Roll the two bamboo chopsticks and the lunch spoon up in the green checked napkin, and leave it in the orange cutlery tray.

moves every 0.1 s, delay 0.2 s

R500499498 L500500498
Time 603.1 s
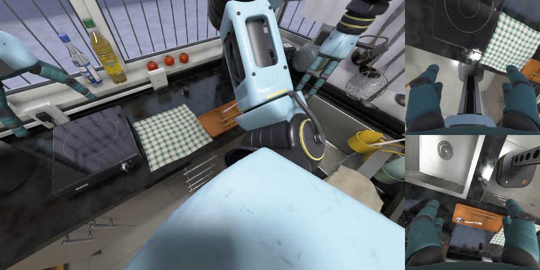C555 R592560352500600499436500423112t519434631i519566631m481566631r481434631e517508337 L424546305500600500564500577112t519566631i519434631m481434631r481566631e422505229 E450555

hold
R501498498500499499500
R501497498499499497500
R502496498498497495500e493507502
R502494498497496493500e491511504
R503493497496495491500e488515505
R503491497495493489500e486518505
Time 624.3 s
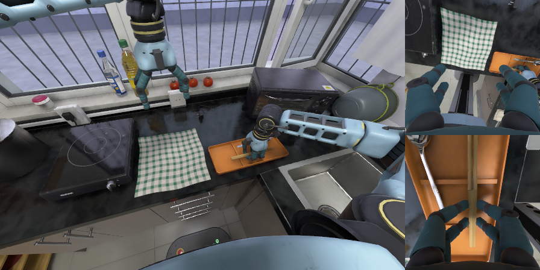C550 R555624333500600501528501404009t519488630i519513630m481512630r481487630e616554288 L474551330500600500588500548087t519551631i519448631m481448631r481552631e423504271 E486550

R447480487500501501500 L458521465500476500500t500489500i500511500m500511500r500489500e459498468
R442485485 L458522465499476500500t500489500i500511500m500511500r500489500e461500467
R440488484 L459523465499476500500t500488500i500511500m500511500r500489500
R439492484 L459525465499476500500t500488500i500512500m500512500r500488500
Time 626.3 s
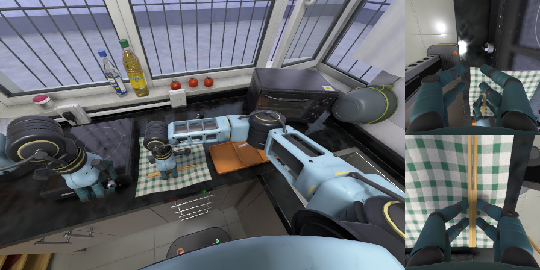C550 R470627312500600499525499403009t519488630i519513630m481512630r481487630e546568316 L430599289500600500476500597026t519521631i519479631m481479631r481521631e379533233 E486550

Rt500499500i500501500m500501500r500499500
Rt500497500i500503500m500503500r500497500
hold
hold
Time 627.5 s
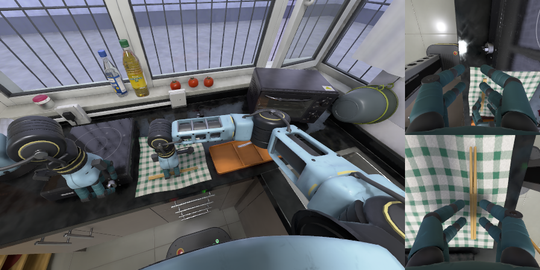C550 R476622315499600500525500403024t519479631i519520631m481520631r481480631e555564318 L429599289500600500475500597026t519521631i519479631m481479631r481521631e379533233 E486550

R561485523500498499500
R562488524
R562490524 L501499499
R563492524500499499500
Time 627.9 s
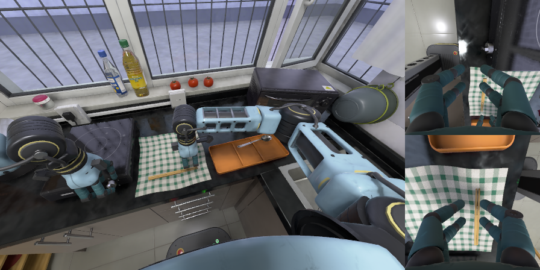C550 R495616323499600500526501403025t519479631i519521631m481521631r481479631e574561317 L429599289500600500475500597026t519521631i519479631m481479631r481521631e378533233 E486550

R563494524
R563495524500499499500
R562497524500499499500
R562498525500498499500
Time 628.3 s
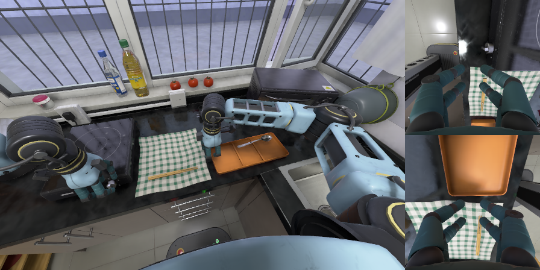C550 R515613331499600500527500404025t519479631i519521631m481521631r481479631e592558311 L429598289500600500475500597026t519521631i519479631m481479631r481521631e378533233 E486550

R562499524
R562500524
R562501524501499500500
R561503524
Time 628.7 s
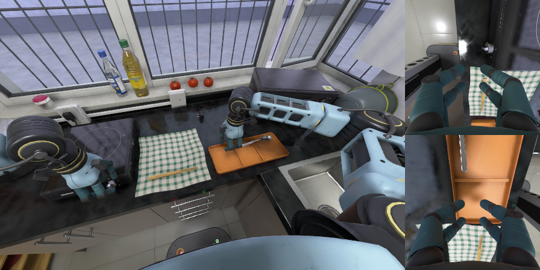C550 R536613340499600500529500404025t519479631i519521631m481521631r481479631e605556302 L429598289500600500475500597026t519521631i519479631m481479631r481521631e378533233 E486550

R561505524501499499500
R556508522500499499500
R550510519500499499500
R538512514
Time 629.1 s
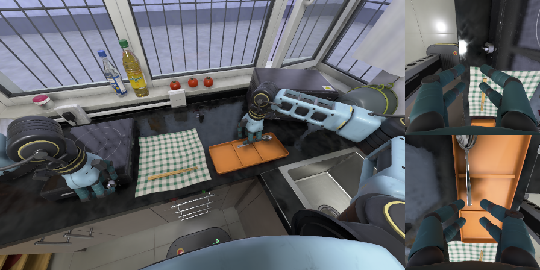C550 R557614348499600500530500405025t519479631i519521631m481521631r481479631e613554294 L429598289500600500475500597026t519521631i519479631m481479631r481521631e378533233 E486550

R526512510
R515509505
hold
hold
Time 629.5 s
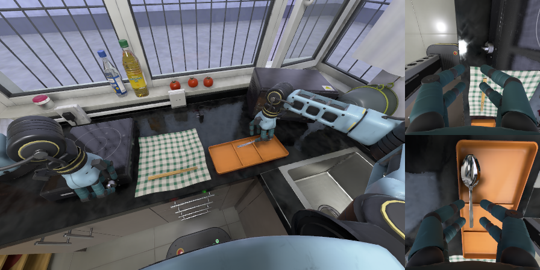C550 R569618353499600499531500405025t519479631i519521631m481521631r481479631e614554292 L429598289500600500475500597026t519521631i519479631m481479631r481521631e378533233 E486550

hold
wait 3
L500499498
hold
hold
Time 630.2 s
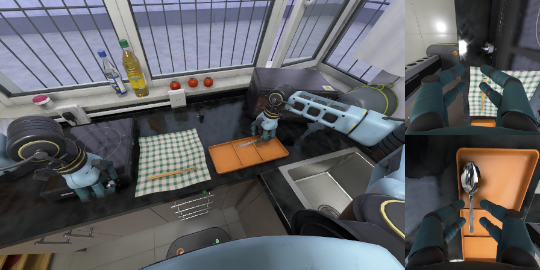C550 R570619354500600500531500405025t519479631i519521631m481521631r481479631e614554291 L429598289500600500475500597026t519521631i519479631m481479631r481521631e378533233 E486550

hold
R499505499t500505500i500495500m500495500r500505500
R498511499
R498516499t500502500i500498500m500498500r500502500
R498516498t500504499i500494498m500493498r500506498
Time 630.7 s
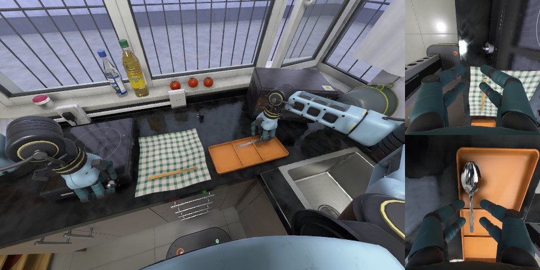C550 R570620354500600500531500405021t519481631i519519631m481519631r481481631e614555292 L429598289500600500475500597026t519521631i519479631m481479631r481521631e378533233 E486550

R499513497t500501500i500499500m500499500r500501500
R500509495501501500500t500504499i500494498m500493498r500507498
R501507494t500507497i500490496m500490496r500511496
R502506493t500499501i500501501m500501501r500499501
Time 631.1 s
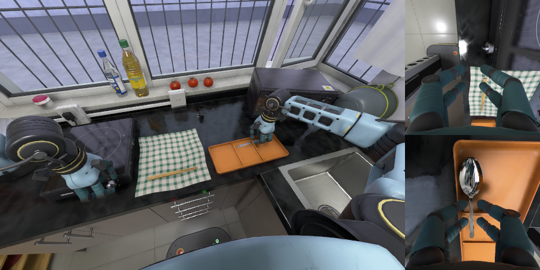C550 R570625353500600500531500405014t519485631i519515630m481515630r481485630e614556292 L429598289500600500475500597026t519521631i519479631m481479631r481521631e378533232 E486550

R503504493499500502500t500497501
R503502493498500506500
R503501494496500512500r500496501
R504502496495500518500 L500500499
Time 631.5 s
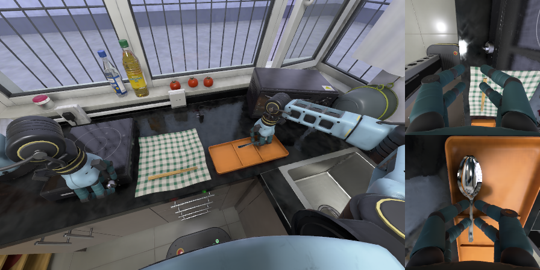C550 R570627351498600500530500405012t519485631i519514630m481513631r481487630e615556290 L429598289500600500475500597026t519521631i519479631m481479631r481521631e378533233 E486550

R504501499495500519500m500501500
R503499502496500516500
R501498502497500510500
hold
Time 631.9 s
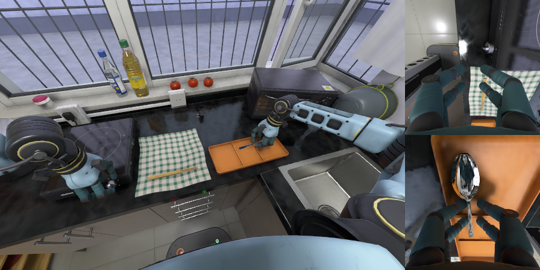C550 R571628350480598494530500405015t519484631i519515631m481515631r481484631e617556288 L429598289500600500475500597026t519521631i519479631m481479631r481521631e378533233 E486550

hold
Rt500505500i500495500m500495500r500505500
hold
Ri500495500m500495500r500505500
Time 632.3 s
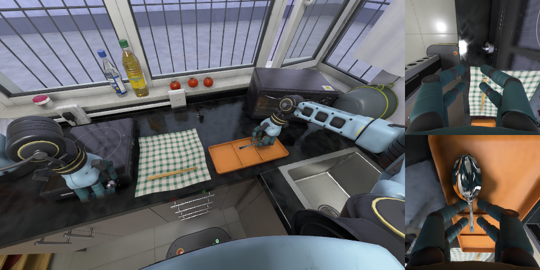C550 R571627351474596492530500405015t519484631i519515631m481515631r481484631e617556288 L429598289500600500475500597026t519521631i519479631m481479631r481521631e378533233 E486550

Rt500505500i500495500m500494500r500505500
Rt500505500i500495500m500495500r500505500
Rt500505500i500495500m500495500r500505500
Ri500495500m500496500r500505500
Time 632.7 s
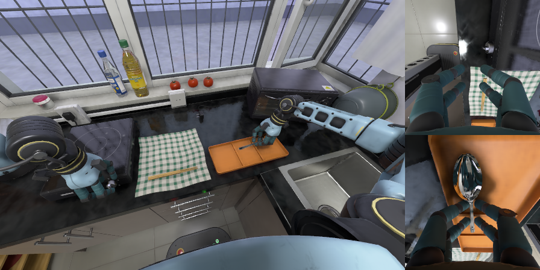C550 R571627351474596492530500405003t519490631i519510631m481509631r481490631e617556288 L429598289500600500475500597026t519521631i519479631m481479631r481521631e378533233 E486550

Rt500504498i500493497m500494497r500506497
Rt500508496i500486493m500487493r500512494
Rt500512494i500481489m500481489r500518490
Ri500483490r500517490
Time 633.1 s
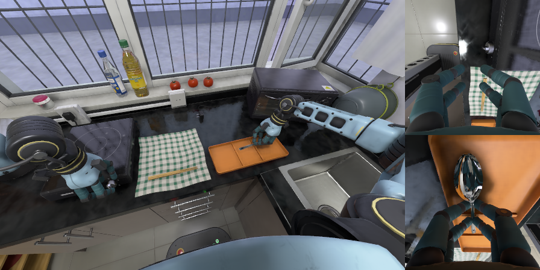C550 R571627351474596492530500405000t519493631i519507631m481506631r481494631e617556288 L429598289500600500475500597026t519521631i519479631m481479631r481521631e378533233 E486550

Rt500510495i500484491m500482490r500518490
hold
Rm500482490
hold
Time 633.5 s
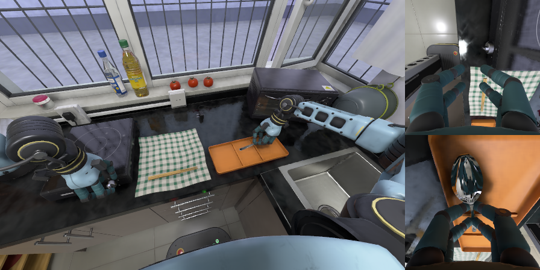C550 R571627351473596492530500405000t519496630i519503630m481505630r481494630e617556288 L429598289500600500475500597026t519521631i519479631m481479631r481521631e378533233 E486550

R501501499
hold
R501501499
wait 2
R500496499
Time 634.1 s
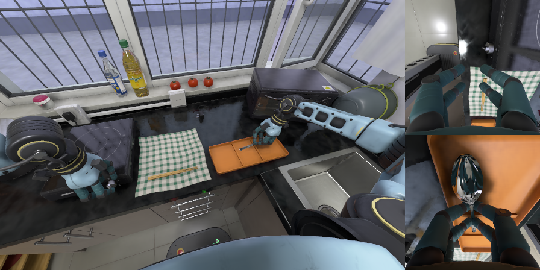C550 R571628351473596492530500405000t519496630i519503629m481505630r481494630e617556288 L429598289500600500475500597026t519521631i519479631m481479631r481521631e378533233 E486550

R500491499i500485492
R500484499
R498478499i500484491
R487471495t500510495
R473467491t500506497i500489494m500487494r500512494
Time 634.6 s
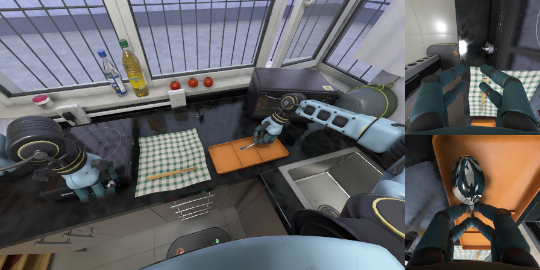C550 R571623351474596492530500405000t519496630i519504630m481505630r481494630e617555287 L429598289500600500475500597026t519521631i519479631m481479631r481521631e378533233 E486550

R459470487t500508496i500487493m500485493r500514493e496494508
R451477484t500509496i500485492m500484492r500516492
R446484483t500511495i500483491m500482490r500518491
R444488482
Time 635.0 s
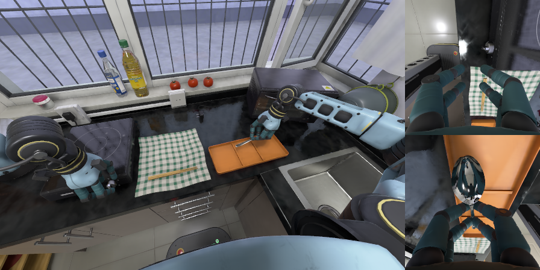C550 R560614348474596493530501405000t519495630i519504630m481505631r481494630e617553288 L429598289500600500475500597026t519521631i519479631m481479631r481521631e378533233 E486550

R443492482500501501500
R443494482
R443496482t500507497i500488494m500487494r500512494
R444497482499501500500t500505498i500490495m500489495r500510495
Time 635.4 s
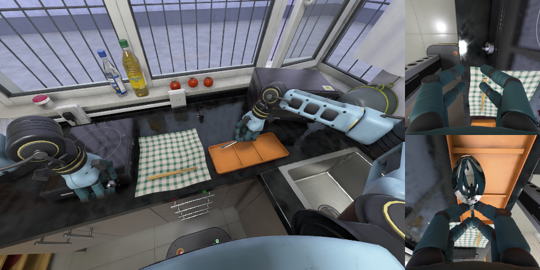C550 R541611342474596493529501404000t519495630i519504630m481505631r481494631e612554295 L429598289500600500475500597026t519521631i519479631m481479631r481521631e378533233 E486550

R443499481t500504498i500492496m500491496r500509496e472505527
R443501481t500504498i500493497m500491496r500508496
R443502482500501501500t500506498i500491496m500489495r500510496
R444503482t500507497i500489495m500487494r500512494
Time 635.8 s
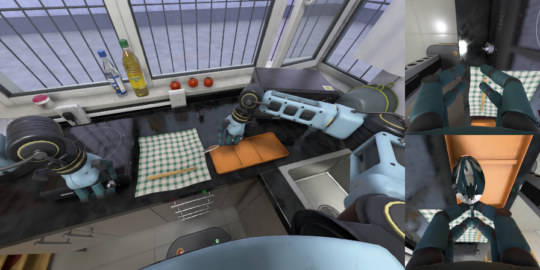C550 R521610336475596492528500404000t519494630i519504630m481505631r481494631e603556304 L429598289500600500475500597026t519521631i519479631m481479631r481521631e378533233 E486550

R444504482t500509496i500487493m500485492r500514493
R444506482500501501500t500510495i500485492m500484491r500516491
R445509482t500511494i500484491m500482490r500518490
R445511482i500483490
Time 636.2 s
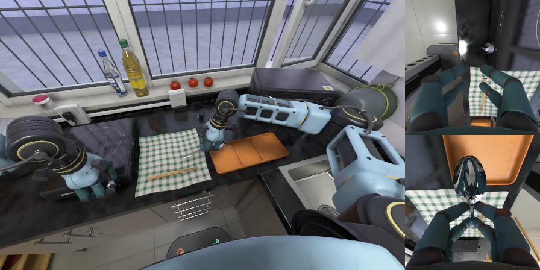C550 R502612330474596492527500404000t519495630i519504630m481505631r481494631e590559312 L429598289500600500475500597026t519521631i519479631m481479631r481521631e378533233 E486550

R446514482501501500500r500518490
R448517483m500482490
R454521485e456508507
R462524488500501501500
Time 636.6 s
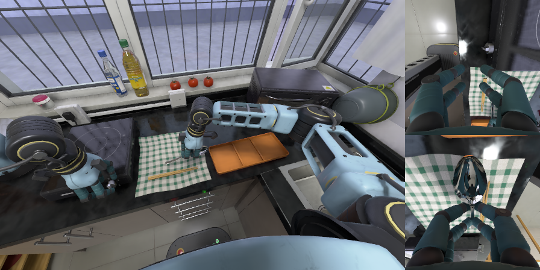C550 R484617324475596493526500404000t519496630i519504630m481505631r481494631e573563317 L429598289500600500475500597026t519521631i519479631m481479631r481521631e378533232 E486550

R475524492
R486523495
R495518498
R499514499t500507497i500488494m500487493r500514493
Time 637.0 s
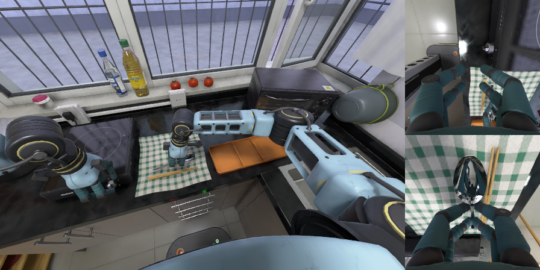C550 R473625321474596493526499403000t519496630i519504630m481505631r481494631e563566318 L429598289500600500475500597026t519521631i519479631m481479631r481521631e379533232 E486550

Rt500501500i500497499m500497499r500504499
R501504499t500492501i500508501m500508500r500493500
Rt500491501i500509501
Rm500507500r500494500
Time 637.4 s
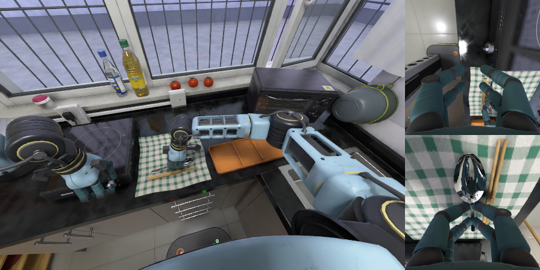C550 R472628321474596493525500403000t519494631i519506631m481506631r481493631e563567317 L429598289500600500475500597026t519521631i519479631m481479631r481521631e378533232 E486550

Ri500506500
R501498499t500498500i500505500 L502500499
R501492499t500498500 L507504501
R502485499t500493500i500507500m500506500r500493500 L514510503
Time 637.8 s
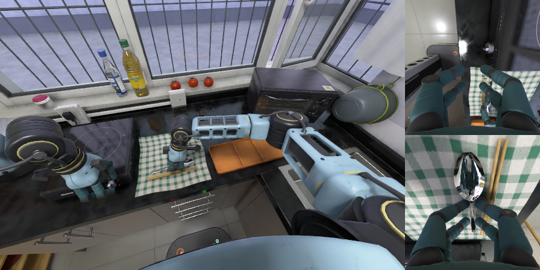C550 R472628321474596493525500403010t519487631i519513631m481513631r481487631e563568317 L429598289500600500475500597026t519521631i519479631m481479631r481521631e379533233 E486550

R505478497501500496500t500493500i500507500m500508500r500492500 L523517505
R511476493502500492500t500494500 L530524507
R523478485503500490500 L537530509
R536484477503500489500 L542533510
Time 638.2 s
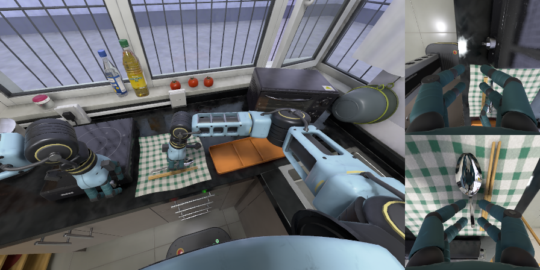C550 R474622320477597494525500403024t519480631i519520631m481519631r481481631e562564318 L435603290500600500475500597026t519521631i519479631m481479631r481521631e381531240 E486550

R546492471503500488500 L543533510e525499552
R549499469503500488500 L540530509
R544503472502500488500 L532525507
R535504478502500488500 L524519505
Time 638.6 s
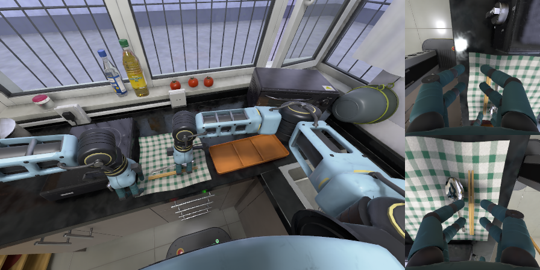C550 R487619312490599498525501403026t519479631i519521631m481521631r481479631e569560318 L449614294499600499475500597026t519521631i519479631m481479631r481521631e388531258 E486550

R521503486 L515512503
R510502493
R503501497500500498500
hold
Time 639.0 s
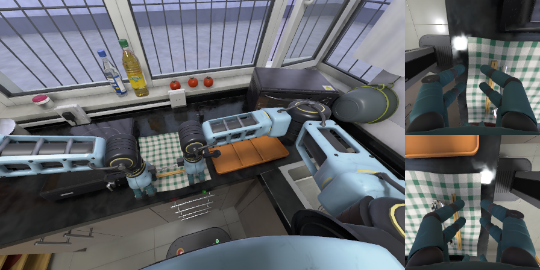C550 R496620307500600500525500403026t519479631i519521631m481521631r481479631e571560318 L455620296500600500475500597026t519521631i519479631m481479631r481521631e393533265 E486550

hold
R501504499 L500503500
R501509499 L499508502
R501516500 L499515503
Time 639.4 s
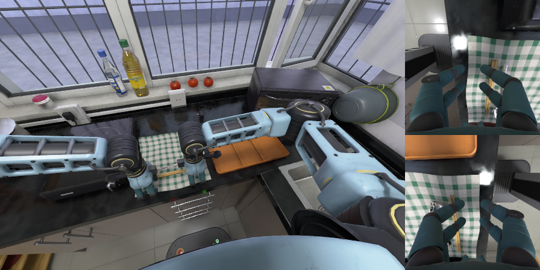C550 R496620307500600500525500403026t519479631i519521631m481521631r481479631e571560318 L455620296500600500475500597026t519521631i519479631m481479631r481521631e393533265 E486550

R500519500 L499519503
R500519500 L500519503
R500516499 L500517501
R501514499 L500514500
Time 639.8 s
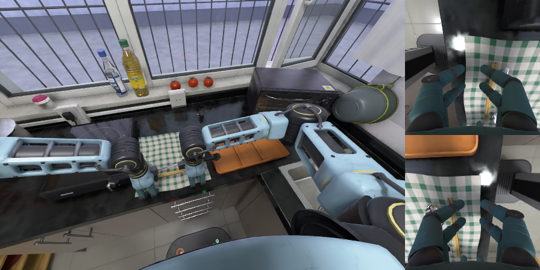C550 R496626307501600500525500403026t519479631i519521631m481521631r481479631e571563317 L455626297500600500475500597026t519521631i519479631m481479631r481521631e394536267 E486550

R501512499 L500512499
R501508499
L501504499
hold
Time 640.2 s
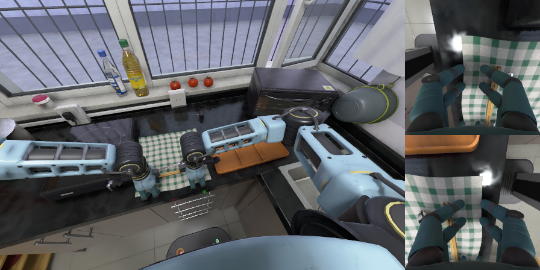C550 R496630307500600500525500403026t519479631i519521631m481521631r481479631e571564317 L454629298500600500475500597025t519521631i519479631m481479631r481521631e394538268 E486550

Rt500504500i500496500m500496500r500504500 Lt500496500i500504500m500504500r500496500
hold
Rt500504500
Rt500504500i500496500m500496500r500504500 L500504500t500496500i500505500m500505500r500496500
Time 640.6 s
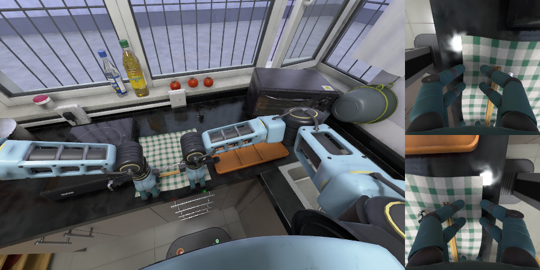C550 R496630307500600500525500403022t519481631i519520631m481520631r481481631e571564318 L454629298500600500475500597022t519518631i519480631m481480631r481519631e394538269 E486550

R500503501t500504500i500496500m500496500r500504500 Lt500496500r500496500
Rt500504500i500496500m500501500 Li500505500
Rt500504500i500496500r500504500 Lt500496501i500505500m500505500r500496501
Rt500504500i500496500r500504500 Lt500496501i500505500r500496501
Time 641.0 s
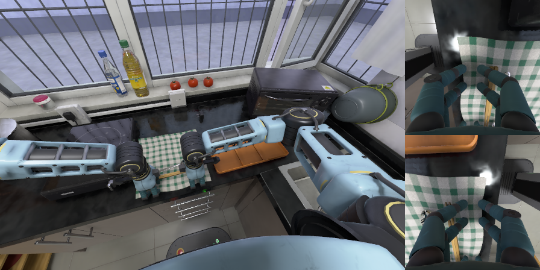C550 R496630307500600500525500403014t519486631i519516631m481519631r481485631e570565318 L454629298500600500475500597016t519514631i519482631m481482631r481515630e394538269 E486550

Rt500504500 Li500506500m500505500
Rt500504500i500501500r500504500 Lt500495500i500501500m500505500r500496500
Rt500504500 Lt500495500m500505500r500495500
Rt500504500r500504500 Lt500495500m500505500
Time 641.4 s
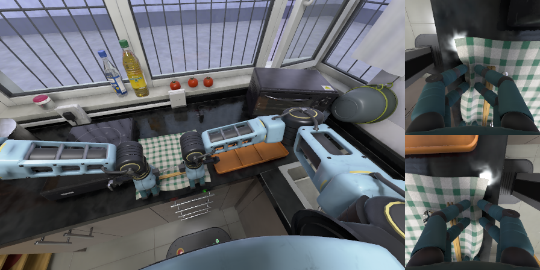C550 R496630307501600500525500403009t519490631i519516631m481520631r481489630e570564318 L454629298500600500475500597010t519509631i519484632m481487631r481510631e394538269 E486550

Rt500504501r500503501 Lt500495500m500505500r500496500
Rt500503501r500503501 Lt500496500m500505500r500496500
Rt500504501m500501501r500503501 Lt500496500m500506500r500496500
Rt500504500i500501500r500504500 Li500499500r500496500
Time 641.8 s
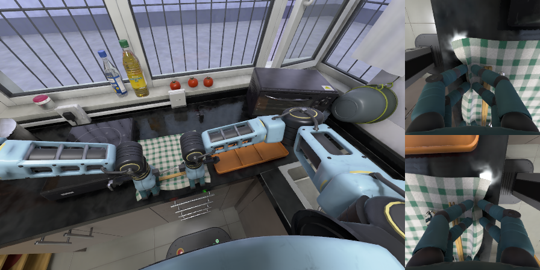C550 R496630307500600500525500403005t519496631i519517631m481521631r481493631e570564318 L454629298500600500476500597003t519503631i519484631m481489631r481506631e394538269 E486550

Rr500504500 Lm500506499r500495500
Rr500504500 Lm500505499
Rt500502499i500495499m500494499r500504498 Lt500495498i500510497m500511496r500491496
Rt500508496i500486495m500486495r500511494 Lt500490495i500519493m500520491r500483491
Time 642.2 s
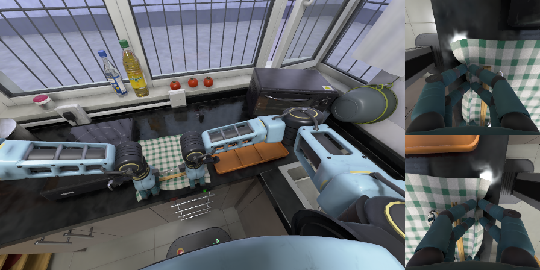C550 R496630307500600500525500403001t519500631i519517631m481520631r481498631e571564318 L454629298501600500476500597001t519501631i519483631m481489632r481504632e394538268 E486550

Rt500512493i500478491m500477491r500518489 Lt500486492i500524489m500526486r500477486
Rt500513493i500478491m500478491r500517489
hold
Rt500512493
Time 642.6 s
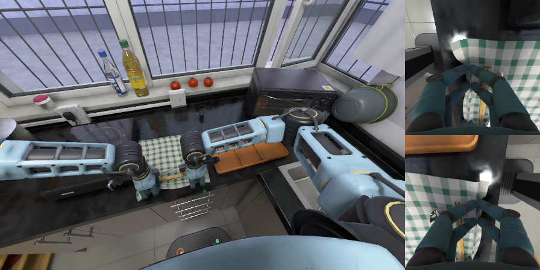C550 R496630307501600500525500403000t519501630i519515630m481516630r481501629e570565318 L454629298501600500476500597000t519500631i519485631m481489632r481503631e394538269 E486550

R500501501 L500502501
R500497502 L500498502
R499491504i500478490 L499492505
R498485506r500517489 L499484508e501489499
R497481509 L498479512
R496481514 L497479518
